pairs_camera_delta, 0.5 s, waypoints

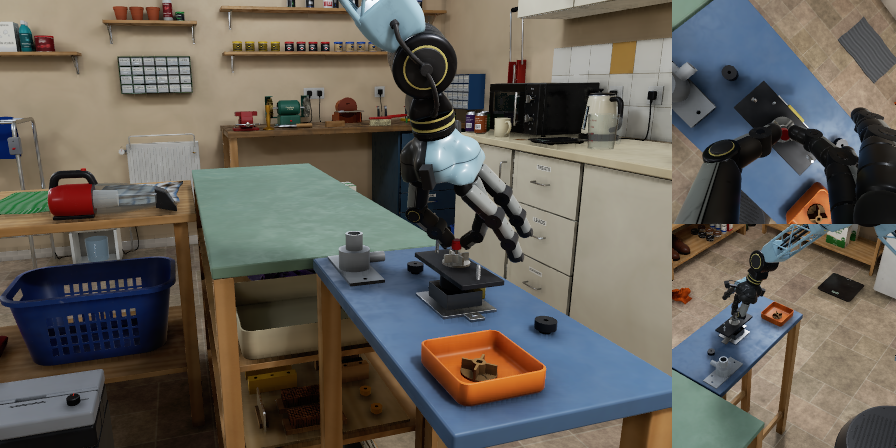R 183 18 837, 27 83 49, 86 2 -51, 7, tips 0 -15 174, 30 96 176, 0 15 177, -30 94 176. Camera 1204, -2 -97 -25

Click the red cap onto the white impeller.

position x=+0 y=+4 z=+1 grip=-7 thumb thumb_x=+0 thumb_y=+26 thumb_z=-14 index index_x=+0 index_y=+0 index_z=+0 middle middle_x=+0 middle_y=-43 middle_z=-27 ring ring_x=+0 ring_y=+0 ring_z=+0
